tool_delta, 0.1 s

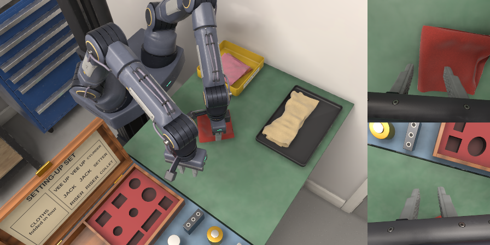R -79 909 429, 0 100 0, -95 0 32, 30. L 14 1048 651, -1 100 4, -12 -5 99, 50. Camera 1091, -9 83 55, 99 10 0

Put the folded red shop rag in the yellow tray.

R500500500 L500500502
